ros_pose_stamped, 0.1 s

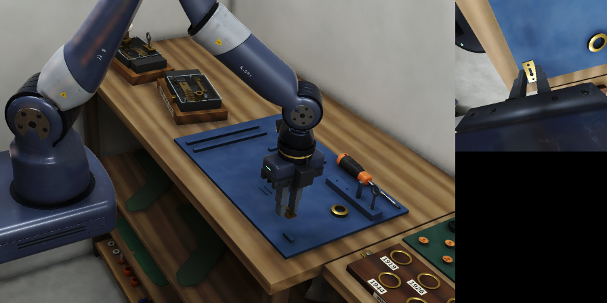R 440 -273 72, 0 0 -100, 100 0 0, 20. Base. Camera -147 -972 755, 45 72 -53, 87 -50 7
pose: {position: {x: 0.4398, y: -0.2734, z: 0.0724}, orientation: {x: 0.706, y: 0.708, z: 0.000, w: 0.001}}
gripper: {position: 0.0196}
base: {forward: 0.0000, left: 0.0000, turn_left: 0.000}

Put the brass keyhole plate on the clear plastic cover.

pose: {position: {x: 0.4444, y: -0.2216, z: 0.0924}, orientation: {x: 0.711, y: 0.704, z: 0.002, w: -0.001}}
gripper: {position: 0.0000}
base: {forward: -0.0002, left: 0.0001, turn_left: 0.000}
